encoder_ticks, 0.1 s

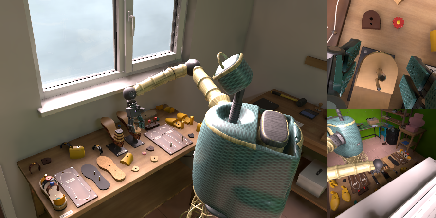R joints 110 53 64 111 120 80 -102, 621 -222 129, -32 18 -93, 48 88 0, 67. Torso joints 580. Base. Camera 54 1133 1151, 24 -83 -51, -94 -32 7
3305,2656,2771,3313,3409,2962,892,67,580,0,0,2048

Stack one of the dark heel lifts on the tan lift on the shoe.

3311,2657,2773,3313,3414,2968,893,67,580,0,0,2048
